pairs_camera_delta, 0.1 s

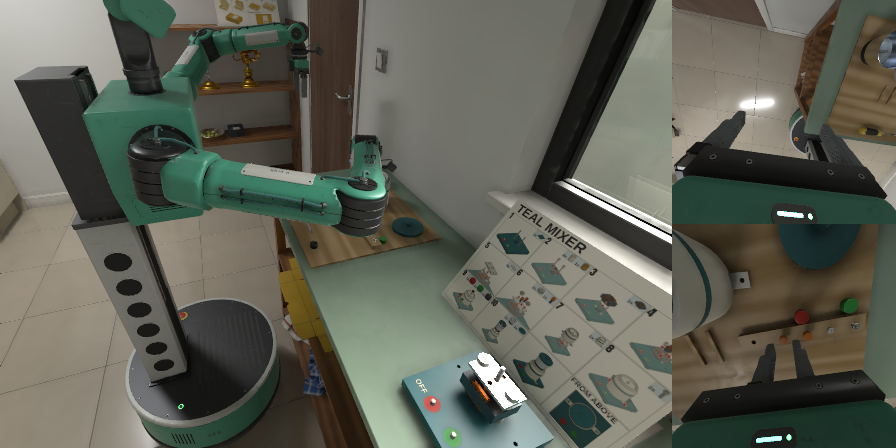R 78 -52 1091, -3 82 57, 34 54 -77, 25. L -147 -548 1375, -3 82 57, 35 54 -77, 110. Base. Camera 647, 3 -82 -57

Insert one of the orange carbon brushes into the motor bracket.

R: position x=-1 y=+16 z=+11 rotation rx=+0.5 ry=-0.7 rz=-0.5 | L: position x=+0 y=+0 z=+0 rotation rx=+0.1 ry=+0.0 rz=+0.0 | base forward=+0 left=+0 turn_left=+0.0
